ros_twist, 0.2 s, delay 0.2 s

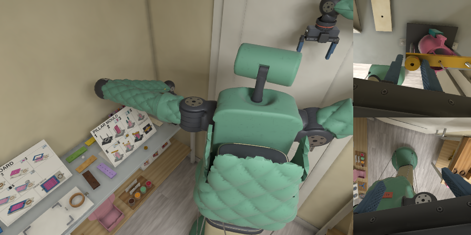R 348 -235 782, 0 0 -100, 0 -100 0, 110. L 616 505 137, 0 0 -100, 81 -58 0, 36. Base. Camera -651 135 1289, 70 18 -69, 21 -98 -4

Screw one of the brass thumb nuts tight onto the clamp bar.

right_twist: {linear: {x: 0.000, y: 0.000, z: 0.000}, angular: {x: 0.00, y: 0.00, z: 0.00}}
right_gripper: {position: 0.110}
left_twist: {linear: {x: 0.001, y: 0.001, z: -0.002}, angular: {x: 0.01, y: -0.04, z: 2.07}}
left_gripper: {position: 0.036}
cmd_vel: {linear: {x: 0.000, y: 0.000}, angular: {z: 0.00}}
